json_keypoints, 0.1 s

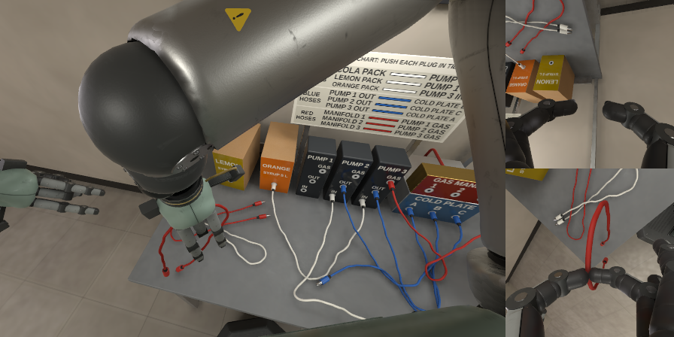R 349 84 378, 28 11 -95, -86 -42 -30, 0, tips 0 -10 130, 23 77 145, 0 6 133, -23 78 145. L 492 387 331, 54 -39 -74, 58 82 -1, 26, tips 0 23 129, 23 -102 129, 0 -21 130, -23 -103 129. Base. Camera 131 -7 737, 66 -9 -74, -13 -99 0
{"right": {"points": [314.9, 70.1, 491.9, 357.5, 88.0, 380.6, 340.3, 79.7, 374.6], "thumb": [0.0, -10.3, 129.8], "index": [23.0, 77.4, 145.3], "middle": [0.0, 6.4, 132.8], "ring": [-23.0, 77.8, 144.6]}, "left": {"points": [427.1, 434.1, 420.8, 505.4, 406.1, 331.3, 479.0, 368.8, 331.6], "thumb": [0.0, 22.7, 128.8], "index": [23.0, -102.2, 129.3], "middle": [0.0, -20.6, 130.3], "ring": [-23.0, -102.9, 128.7]}, "base": [0.0, 0.0, 0.000]}

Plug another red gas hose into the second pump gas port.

{"right": {"points": [324.2, 73.1, 495.0, 365.2, 85.7, 382.5, 346.8, 80.3, 377.0], "thumb": [0.0, 0.9, 122.6], "index": [23.0, 76.8, 145.1], "middle": [0.0, -12.7, 119.2], "ring": [-23.0, 77.9, 144.5]}, "left": {"points": [427.6, 434.0, 420.5, 505.9, 406.1, 331.0, 479.4, 368.6, 331.3], "thumb": [0.0, 22.7, 129.2], "index": [23.0, -101.9, 129.7], "middle": [0.0, -20.5, 130.3], "ring": [-23.0, -102.2, 129.0]}, "base": [0.1, 0.1, 0.000]}
